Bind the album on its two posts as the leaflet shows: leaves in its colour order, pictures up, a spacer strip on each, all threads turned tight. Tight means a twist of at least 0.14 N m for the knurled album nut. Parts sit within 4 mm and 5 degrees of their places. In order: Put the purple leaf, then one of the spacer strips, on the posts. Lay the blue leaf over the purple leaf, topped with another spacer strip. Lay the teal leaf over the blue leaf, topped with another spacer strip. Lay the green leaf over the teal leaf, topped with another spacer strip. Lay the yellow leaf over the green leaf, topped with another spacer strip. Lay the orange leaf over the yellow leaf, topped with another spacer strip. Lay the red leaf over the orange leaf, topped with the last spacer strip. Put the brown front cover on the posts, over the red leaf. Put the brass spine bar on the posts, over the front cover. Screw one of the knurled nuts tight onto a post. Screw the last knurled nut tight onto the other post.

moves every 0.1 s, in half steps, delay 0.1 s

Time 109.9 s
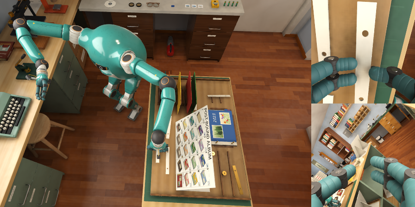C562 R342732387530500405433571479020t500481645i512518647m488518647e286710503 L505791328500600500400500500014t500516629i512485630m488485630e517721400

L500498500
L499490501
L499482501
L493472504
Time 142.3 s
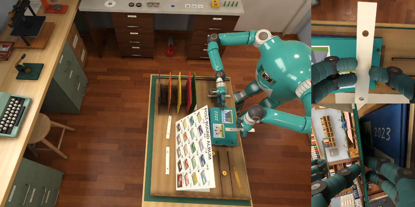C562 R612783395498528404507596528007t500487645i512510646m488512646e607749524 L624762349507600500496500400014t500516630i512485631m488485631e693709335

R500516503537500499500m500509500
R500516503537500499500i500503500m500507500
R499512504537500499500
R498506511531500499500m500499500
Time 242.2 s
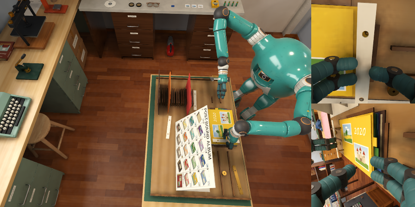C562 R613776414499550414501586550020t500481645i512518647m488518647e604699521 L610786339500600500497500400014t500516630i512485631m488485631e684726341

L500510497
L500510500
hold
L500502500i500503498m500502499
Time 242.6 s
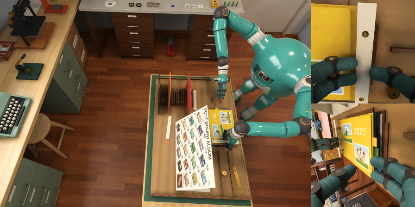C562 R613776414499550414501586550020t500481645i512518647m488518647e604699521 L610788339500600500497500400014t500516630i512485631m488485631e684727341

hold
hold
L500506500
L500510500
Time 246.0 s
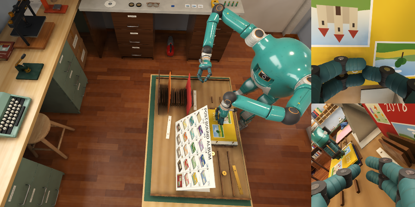C562 R582772448486517403416549521007t500487645i512512647m488512647e615724566 L602787379499598483497483402000t500508630i512495630m488495630e667721358

R423494568488486554500 L477500613486500501500m500503499
R410492564490486548500 L476500617486500501500i500502499
R402490556493490537500 L476500617486500501500t500499500i500501500m500501500
R395486545494494524500e466510460 L478502606487502502500
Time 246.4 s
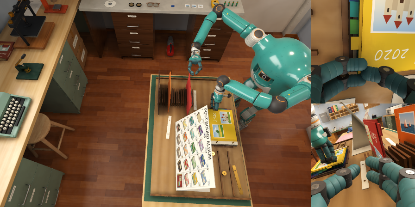C562 R565771462492505400402517509008t500487645i512512647m488512647e613726564 L597786403499596472496472404000t500506629i512497630m488497630e654721378

R390486537495496517500 L482504590489502500500
R391484529498498514500 L488516560492500500500
R394486529498500511500 L494532530
R405486526496498510500e459534429 L499536510
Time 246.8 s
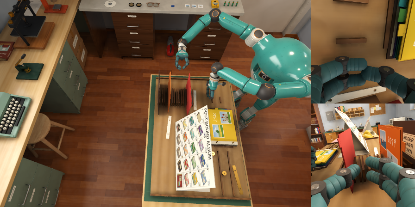C562 R542768470495501400400505505008t500487645i512512647m488512647e604731552 L593789420499594465496465406000t500507629i512497631m488497631e649724392

R424490520497500509500 L499520501
R448490512 L500506500
R476494508499502501500
R493498502499500501500
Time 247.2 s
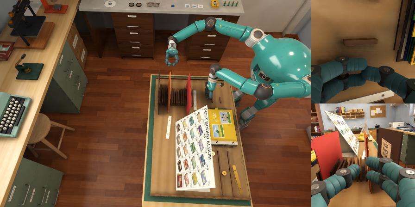C562 R528766474496500400400500504008t500487645i512512647m488512647e598737542 L593793421499594465496465406000t500507629i512497631m488497631e649725392

hold
hold
hold
hold
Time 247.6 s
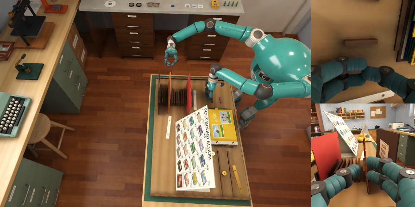C562 R527766474496499400400500504008t500487645i512512647m488512647e598737542 L593793421499594465496465406000t500507629i512497631m488497631e649725392

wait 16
L497500497
L478498488
L457496479500502500500
L444496475
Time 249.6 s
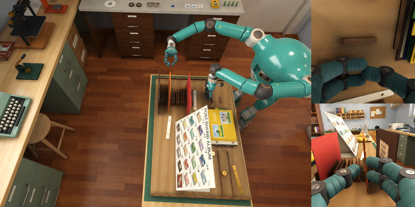C562 R527766474496499400400500504008t500487645i512512647m488512647e598737542 L590792419499594465496465406000t500507629i512497631m488497631e648726394

L440496474501502501500
L440496474
L445500477500502503500
L465508484
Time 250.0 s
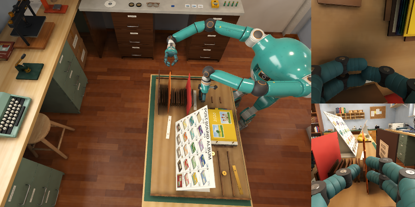C562 R527766474496499400400500504008t500487645i512512647m488512647e598737542 L578792413499594466495466406000t500507629i512497631m488497631e647731404

L483514492499502501500
L493518496
L497520500
L499520501
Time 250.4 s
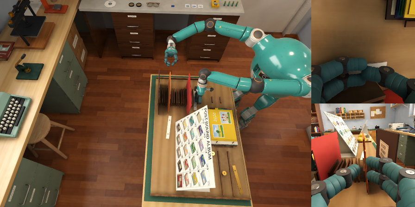C562 R527766474496499400400500504008t500487645i512512647m488512647e598737542 L574795412498594466494466406000t500507629i512497631m488497631e646735408

L500520500
hold
hold
hold
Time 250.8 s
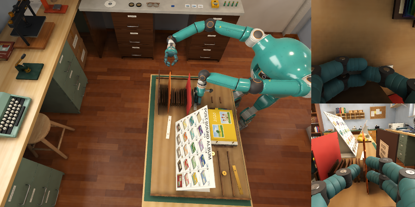C562 R528766474496499400400500504008t500487645i512512647m488512647e598737542 L574798412497594466494466406000t500507629i512497631m488497630e646736408

L500504500
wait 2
L507506498
L515506498500500497500
R500500500 L524506498
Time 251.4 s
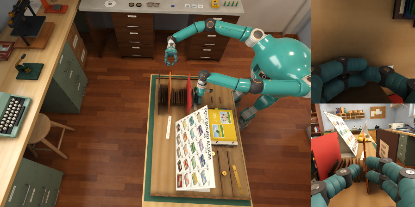C562 R527766474496499400400500504008t500487645i512512647m488512647e598737542 L575798412497594466494466406000t500507629i512497631m488498630e646735405

L528506499m500499500
L528506499
L528506499
L530506498
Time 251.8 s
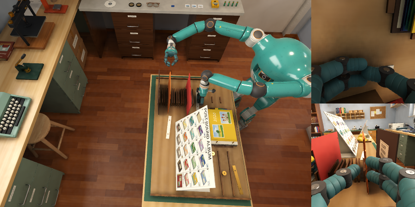C562 R528766474496499400400500504008t500487645i512512647m488512647e598737542 L580798411498594466494466406000t500507629i512497630m488498629e647732397

L530506498
L530506498
L528506499e506486479
L528506499
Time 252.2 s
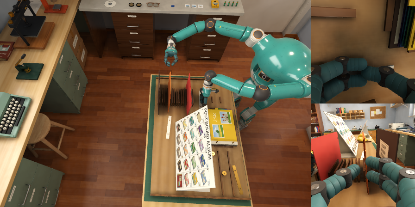C562 R528766474496499400400500504008t500487645i512512647m488512647e598737542 L585798411497594466494466406000t500507629i512497630m488498629e649729390

L527506498
L518506498
L508502500
L503490500
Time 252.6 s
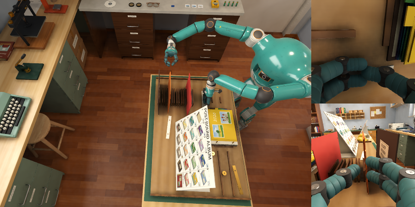C562 R528766474496499400400500504008t500487645i512512647m488512647e598737542 L589798411497594466494466406000t500507629i512497630m488498629e650728387

L501478501
L500478500
Lm500501500
hold
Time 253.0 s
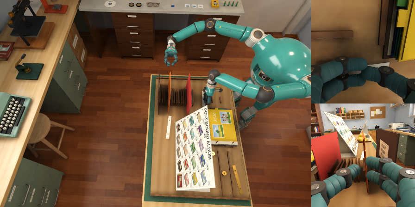C562 R528766474496499400400500504008t500487645i512512647m488512647e598737542 L590794411498594466494466406000t500507629i512497630m488497630e650726388

hold
hold
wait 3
L500492503503514497500t500500499i500500499m500499499
L499484504505530494500t500504500i500494500m500494500
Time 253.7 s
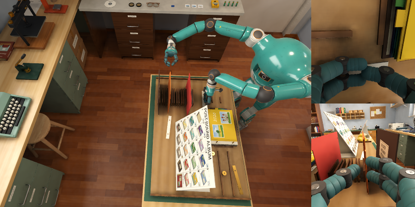C562 R527766474496499400400500504008t500487645i512512647m488512647e598737542 L590794411498594467490467406000t500507629i512497630m488497630e650726387

L497486506508548491500t500510500i500488500m500488500
L496492507511562488500t500512502i500486501m500486501
L495496509512570487500t500509501
L495496509512572487500t500505500
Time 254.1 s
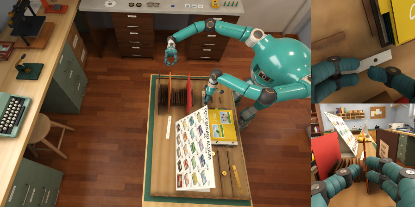C562 R527766474496499400400500504008t500487645i512512647m488512647e598737542 L589791413493597476449476417016t500517630i512484631m488484631e652725383

L493496510512572487500i500498500m500498500
L495496509512572487500
L493496510512574487500
L492496509512572487500
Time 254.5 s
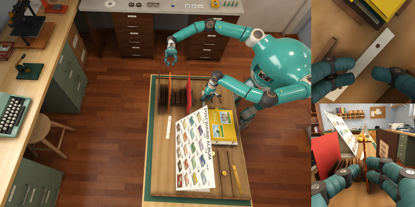C562 R528766474496499400400500504008t500487645i512512647m488512647e598737542 L587790415493599489412489454020t500519629i512482631m488482631e652727380

L493496510511570488500
L493498510511566488500
L496504507508552491500
L496512504505534494500
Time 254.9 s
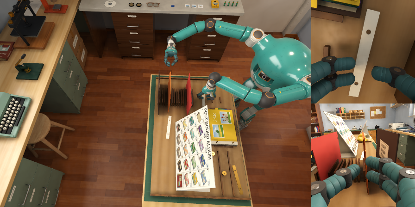C562 R527766474496499400400500504008t500487645i512512647m488512647e598737542 L586790417499600499400499498020t500519629i512482631m488482631e651730381

L499510501503518497500
hold
hold
L499516499
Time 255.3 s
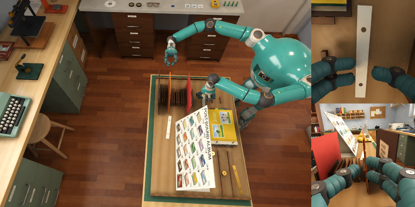C562 R528766474496499400400500504008t500487645i512512647m488512647e598737542 L586792418500600500400500506020t500519629i512482631m488482631e651731382

L500530497
L500532497
L500524497
L500520500500500503500
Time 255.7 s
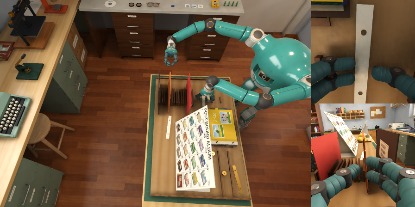C562 R527766474496499400400500504008t500487645i512512647m488512647e598737542 L586797417500600500400500506020t500519629i512482631m488482631e651734381

L500518500
L500512500
L500506500
Lt500495500i500504500m500504500
Lt500494500i500505500
